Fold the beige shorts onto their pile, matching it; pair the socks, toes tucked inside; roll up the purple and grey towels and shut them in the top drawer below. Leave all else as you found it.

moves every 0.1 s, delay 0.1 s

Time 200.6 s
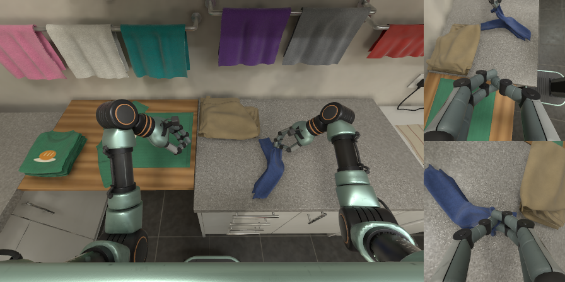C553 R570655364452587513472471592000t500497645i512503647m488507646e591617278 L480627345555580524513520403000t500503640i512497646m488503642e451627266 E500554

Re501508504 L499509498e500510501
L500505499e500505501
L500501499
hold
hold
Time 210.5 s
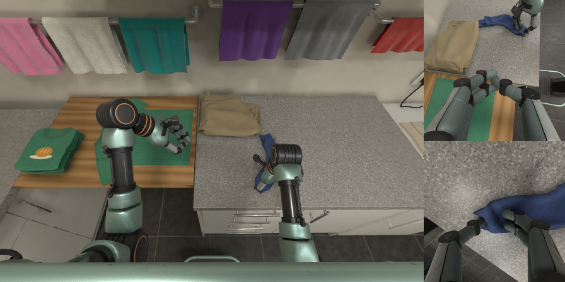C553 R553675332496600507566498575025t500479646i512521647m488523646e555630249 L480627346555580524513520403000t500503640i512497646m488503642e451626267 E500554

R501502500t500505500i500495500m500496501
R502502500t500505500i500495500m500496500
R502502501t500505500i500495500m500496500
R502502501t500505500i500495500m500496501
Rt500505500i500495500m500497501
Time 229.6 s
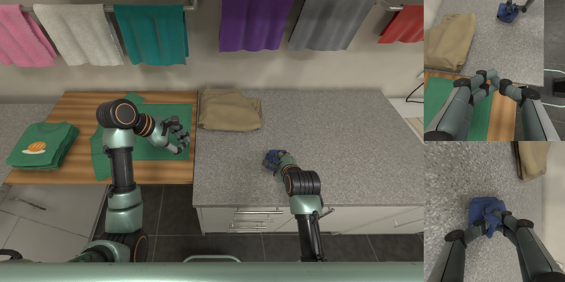C553 R565658347507571570523430568000t500489644i512503647m488504647e561629227 L480627346555580524513520403000t500503640i512497646m488503642e451626267 E500554

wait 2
R499500497
R499500496500501501500
R498501495
R498501493500502500500
R497502492
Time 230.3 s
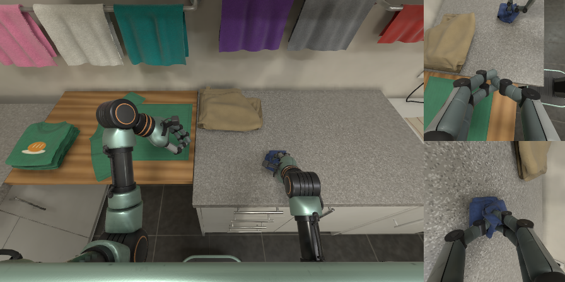C553 R564658345507571570525431568000t500489644i512503647m488504647e559628225 L480627346555580524513520403000t500503640i512497646m488503642e451626267 E500554

R497502493500502500500
R498501494
R499500496
Li500501499
hold
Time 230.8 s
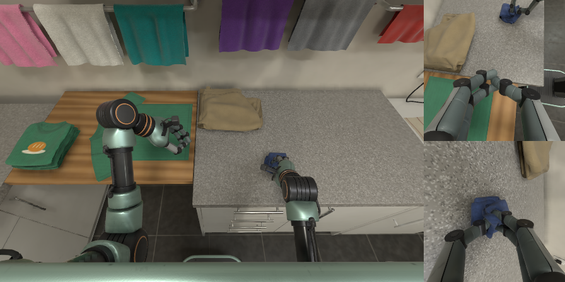C553 R564659343508571570526431567000t500489644i512503647m488504647e557628223 L480627346555580524513520403000t500503640i512497646m488503642e451626267 E500554

hold
Li500501500
R500499498
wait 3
R500499499499500500500t500523487i500478487m500480488
R500499498498500500500t500510495i500494494m500494495
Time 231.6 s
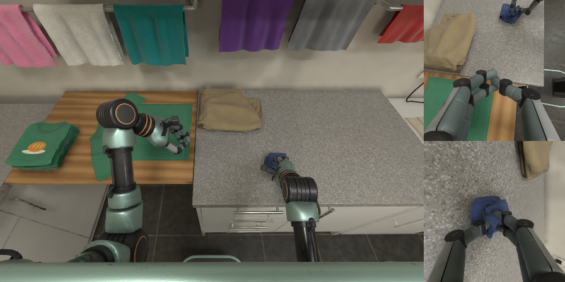C553 R564659343508571570526431567000t500489644i512503647m488504647e557628223 L480627346555580524513520403000t500503640i512497646m488503642e451626267 E500554

R499498497497500500500t500495501i500512499m500510500
R499498497497500500500t500489502i500517500m500516500
R499498497497501501500t500487502i500518500m500516500
R500499497497501501500i500511500m500510500
R500499497497500500500t500497500i500504500m500503500 Li500502499
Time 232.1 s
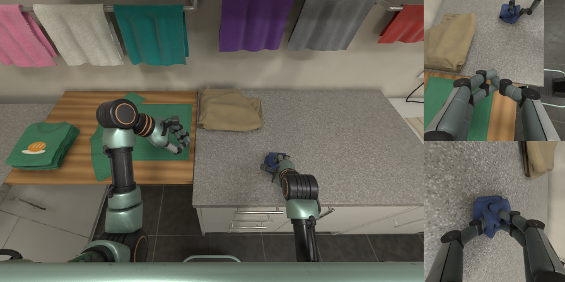C553 R563659342508575566527435571024t500479645i512520646m488520646e556628225 L480627346555580524513520403000t500503640i512497646m488503642e451626267 E500554

R499499497497500500500
R499499496496500501500t500503500i500498500m500498500
R499500495495500501500t500509497i500493498m500494498
R498501492492500501500t500514495i500489497m500490497
R497501490490500501500t500510497i500492498m500492498
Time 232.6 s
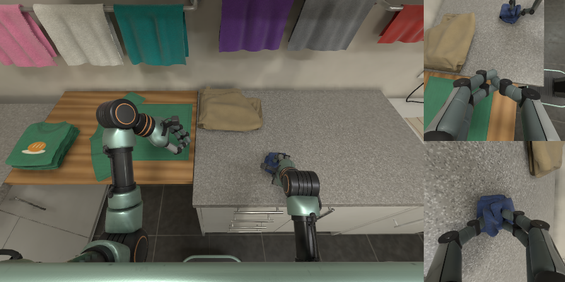C553 R563660339508581559528442577014t500485643i512516645m488516645e556628227 L480627346555580524513520403000t500503640i512497646m488503642e451626267 E500554

R497500488489500502500t500493503i500505502m500505502
R496500485490499502500t500489504
R496499483491499502500
R496499481492499503500
R498496481494498502500
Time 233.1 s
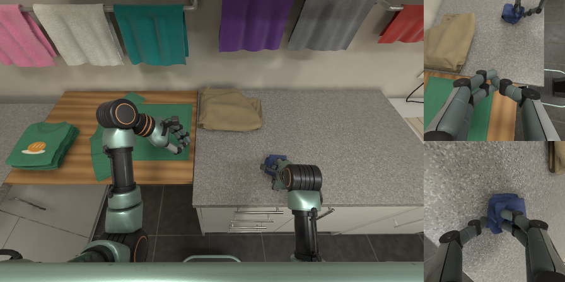C553 R561660332505589545528456585024t500479645i512520647m488521647e556629229 L480627346555580524513520403000t500503640i512497646m488503642e451626267 E500554

R500493482496497501500
R500488485498496501500
R501485489499496501500
R502482494501495500500
R503480498502494500500
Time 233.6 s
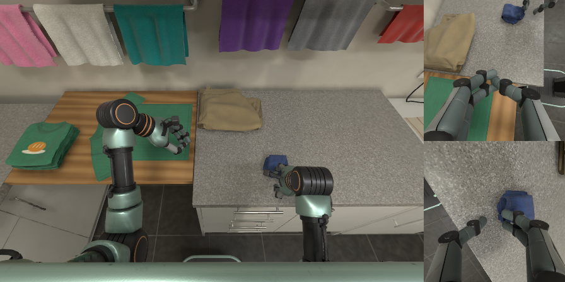C553 R561655325500591541524460589025t500478645i512520647m488521647e561629226 L480627346555580524513520403000t500503640i512497646m488503642e451626267 E500554

R503480500503494499500
R503480501504494499500
R503481501504495499500
R504480501504496499500
R504480502503496500500
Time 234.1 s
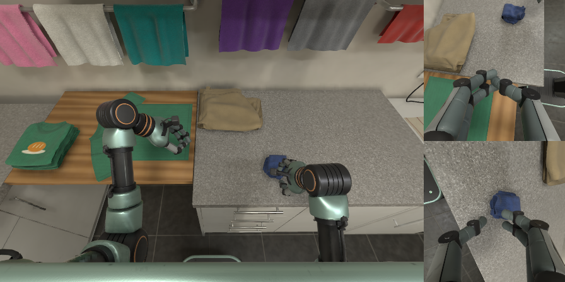C553 R563645326497589546514454588025t500478645i512520647m488521647e571628228 L480627346555580524513520403000t500503640i512497646m488503642e451626267 E500554

R503481503501495500500
R503485503500496500500
R502489502499497500500
R501494501
hold
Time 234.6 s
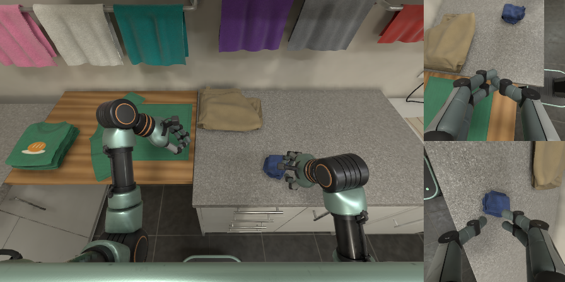C553 R564637327494588547508454588025t500478645i512520647m488521647e582627234 L480627346555580524513520403000t500503640i512497646m488503642e451626267 E500554

hold
hold
B502497500
B506487500
B512473500
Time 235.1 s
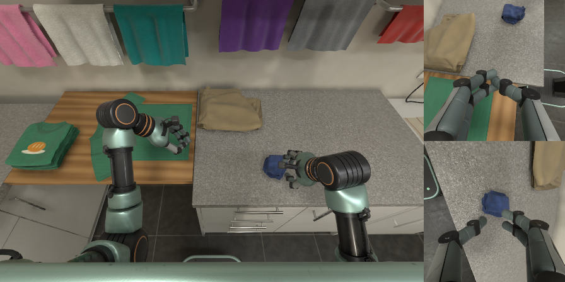C553 R565637328495588547508454588025t500478645i512520647m488521647e584627235 L480627346556580524513520403000t500503640i512497646m488503642e453626268 E500554

B518460500
B523450500
B525445500
B525446500
B523451499
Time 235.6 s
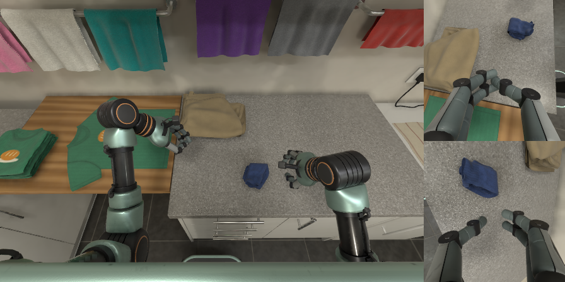C553 R564638327494588547508454588025t500478645i512520647m488521647e580627234 L479627346555580523513520403000t500503640i512497646m488503642e450626266 E500554

R495497497500500500500 B518461499
B512473500
B506487500
hold
hold
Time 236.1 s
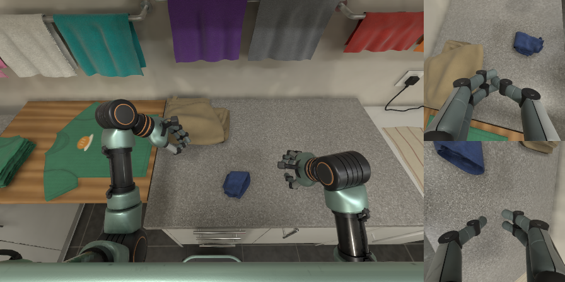C553 R563637327493588546509454588025t500478645i512520647m488521647e579628233 L479627345555580524513520403000t500503640i512497646m488503642e449626266 E500554

hold
hold
hold
R503500500
hold
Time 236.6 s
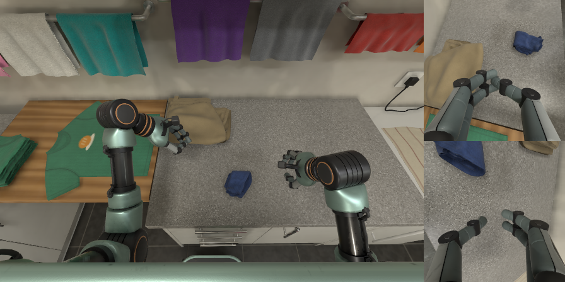C553 R564637327494588546508454588025t500478645i512520647m488521647e582627234 L480627346555580524513520403000t500503640i512497646m488503642e450626267 E500554

hold
hold
hold
E500495
E500477
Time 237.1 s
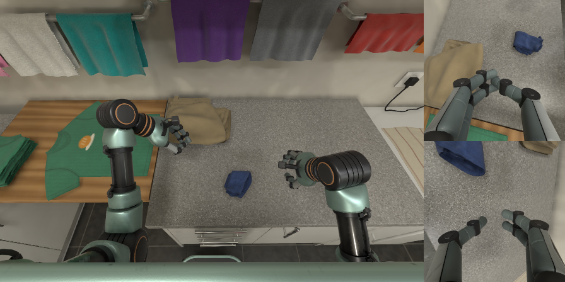C552 R564637327494588546508454588025t500478645i512520647m488521647e582627234 L480627346555580524513520403000t500503640i512497646m488503642e451626267 E500554

E500456
E500445
E500455
hold
hold
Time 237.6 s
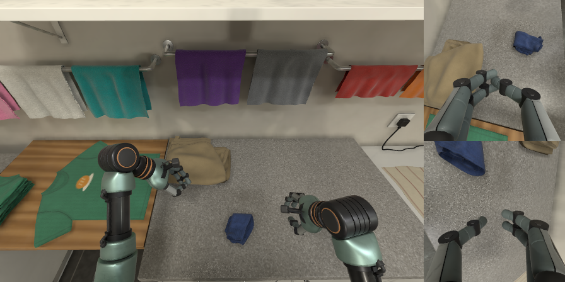C541 R564640325494588546508454588025t500478645i512520647m488521647e583630231 L480630343555580524513520403000t500503640i512497646m488503642e451629264 E500542

hold
hold
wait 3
R500495499e500496501 L500495499e500496501
R500488499e500489501 L500487499e500488501
R500480499e500482501 L500480499e500481501
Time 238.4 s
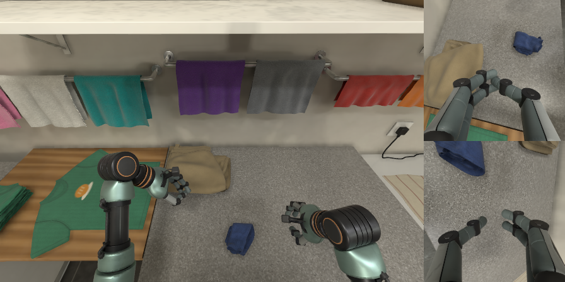C540 R564640324494588546508454588025t500478645i512520647m488521647e583630231 L480630342555580524513520403000t500503640i512497646m488503642e451629264 E500541

R500479499e499479500 L499479499e500479500
R500482499e499482500 L499483499e500482499
Re499491500 L499492498e500491499
R499497499
L500499499
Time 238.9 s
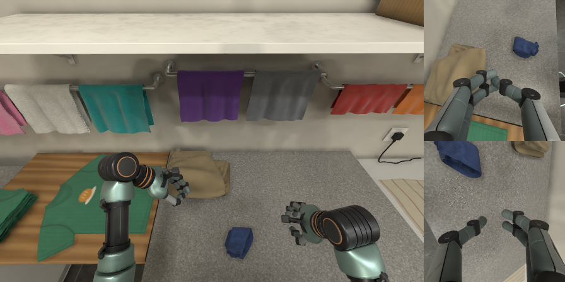C540 R564641325494588546508454589025t500478645i512520647m488521647e583630231 L480630342555580524513520403000t500503640i512497646m488503642e451629263 E500541

hold
hold
R499497502499502503500t500496500i500504500m500503500 L499498501498498498500t500506502m500489505
R497495506499505507500t500494500i500506500m500505500 L498497504496495495500t500511503i500496500m500484506
R496493511498508511500 L496496508494492493500t500522504i500486501m500474506
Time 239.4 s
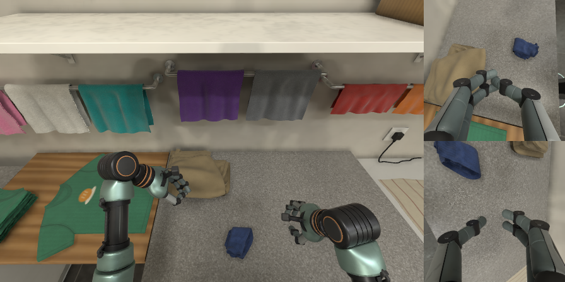C540 R563639326491588546513455588031t500475645i512523647m488523647e585630234 L479630344557579523517517403000t500503640i512496646m488503642e449629265 E500541

R495493513497510514500 L495495511492491492500t500529504i500479501m500470506
R494492515497511516500 L495494512491490490500i500481500m500474502
R494492515497511516500 L496495510491490490500t500510501i500488500m500487500
R494491514497512516500 L495495510491490490500
R494491513497512516500 L496495510492490490500t500499500m500499499
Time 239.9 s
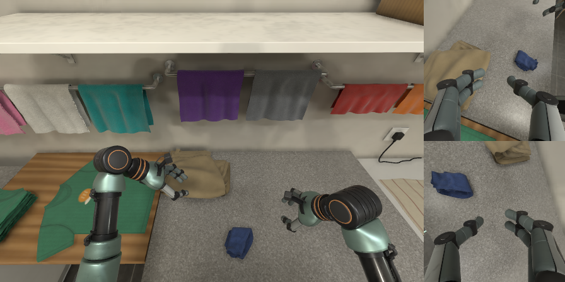C540 R560636334476587544541468585037t500472645i512526647m488526647e595626243 L477627349566572522535497406041t500531645i512475647m488471648e439627269 E500541

R494492513497511516500 L496495510491490491500t500498500m500501499
R494491514496510516500 L496495510490490491500
R495492514495510515500 L496495510490491490500t500498501m500501500
R495492514494511515500 L496495510490491490500m500501500
R495492514494511515500 L495495510489491490500
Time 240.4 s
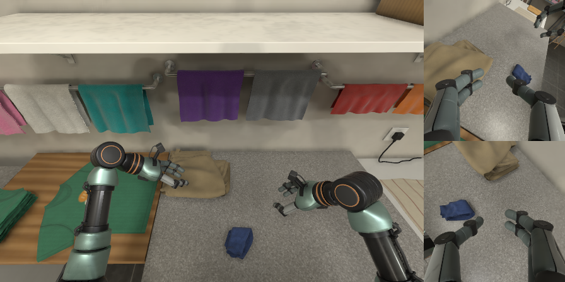C540 R557632341461582542564490577037t500472645i512526647m488526647e600623250 L476625355574564522548474416039t500529645i512474647m488472647e432625272 E500541

R494493513494510515500 L496495510489491491500m500501500
R494493513494510515500 L496496509490491491500m500501500
R495492513494510515500 L496495509490491491500t500499500m500502500
R495492513494510515500 L496495509489491491500
R495493512492510515500 L497495509488492491500
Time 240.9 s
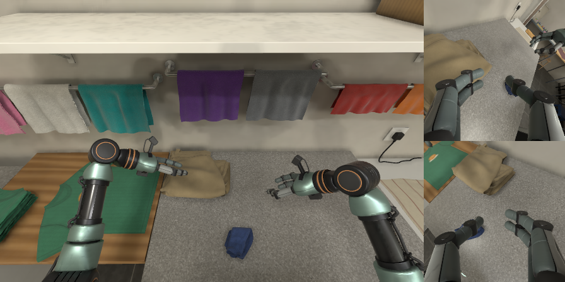C540 R554628349448575541575518563037t500472645i512526647m488526647e601622256 L474623361580556523554451432037t500528646i512474647m488474647e427623275 E500541

R494493513492510515500 L497496509488492490500
R494493513492510515500 L496496509488492490500
R494492512491509514500 L496496509488492491500
R495492512491509514500 L496495509488492491500
R495493512491509515500 L496495509488492491500
